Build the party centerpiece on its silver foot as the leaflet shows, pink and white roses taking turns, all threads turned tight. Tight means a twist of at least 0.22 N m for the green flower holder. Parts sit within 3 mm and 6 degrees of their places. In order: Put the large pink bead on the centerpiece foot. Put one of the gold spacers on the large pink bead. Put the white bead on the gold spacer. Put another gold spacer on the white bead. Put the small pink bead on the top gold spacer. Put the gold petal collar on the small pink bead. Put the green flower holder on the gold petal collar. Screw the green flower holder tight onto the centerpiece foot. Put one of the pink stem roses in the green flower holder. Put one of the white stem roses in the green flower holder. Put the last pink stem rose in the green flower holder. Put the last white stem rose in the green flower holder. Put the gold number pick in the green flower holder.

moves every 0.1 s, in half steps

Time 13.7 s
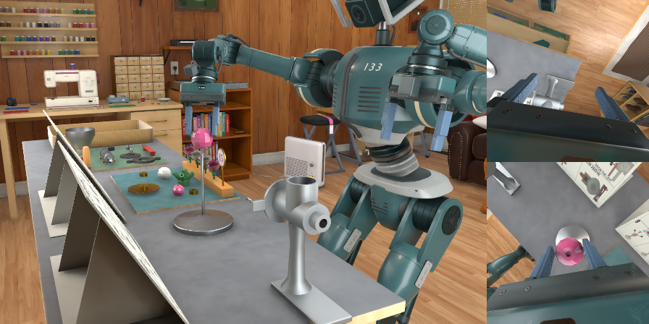C514 R472553540497592461400501508054e484502636 L576544470482598490551500414110e651520454

R500502500
R500508500
R500512500
hold
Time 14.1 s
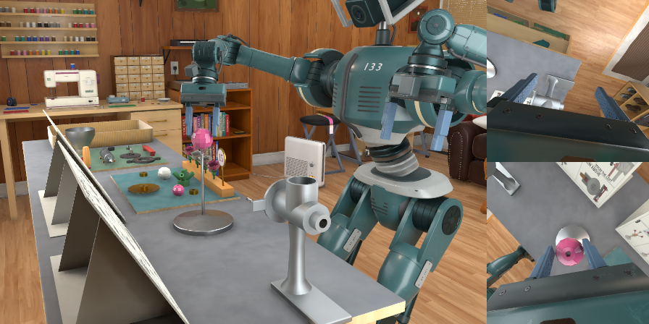C514 R472553540497592461400500508054e484502636 L576544470482598489551500414110e651520454

hold
R500504500
R500496500
R500496502
hold
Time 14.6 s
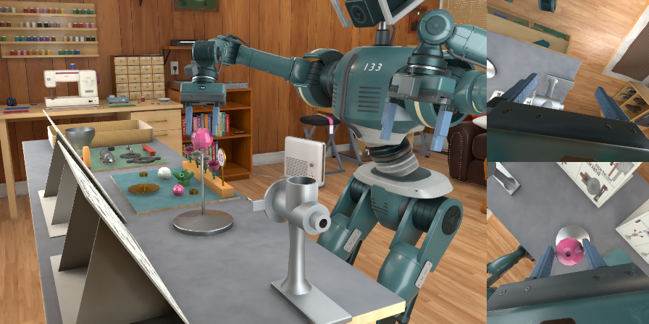C514 R472553540497592461400501508054e484502636 L576544470482598490551500414110e651520454

R500500502
R500502500
R500508500
R500512500
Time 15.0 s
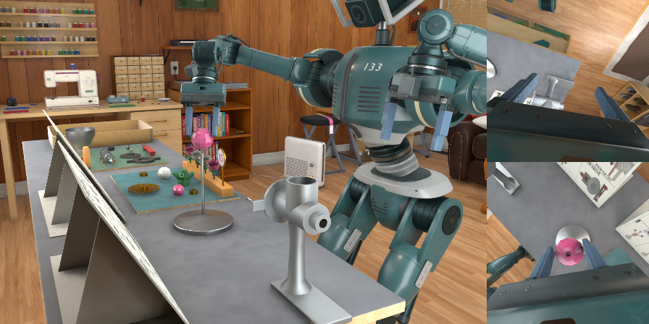C514 R472553540497592461400500508054e484502636 L576544470482598490551500414110e651520454

hold
hold
R500504500
R500496500
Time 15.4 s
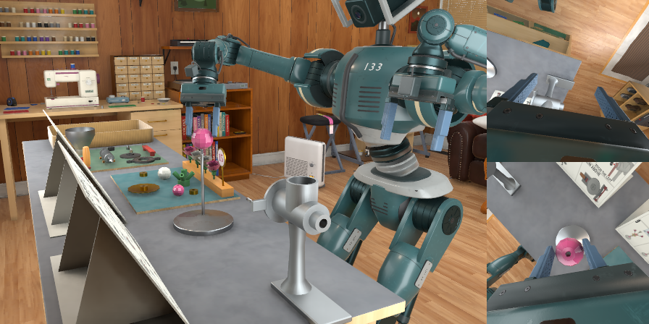C514 R472553540497592461400500508054e484502637 L576544470482598490551500414110e651520454

R502496500
R504496499
R502500500
R500504500
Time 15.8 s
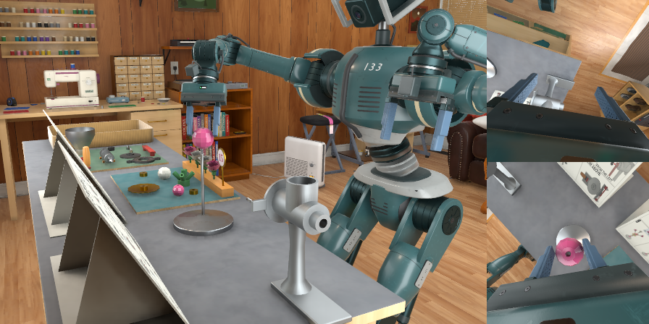C514 R472553540497592461400500508054e484502636 L576544470482598490551500414110e651520454

R500508500
R500510500
hold
hold
R500504500
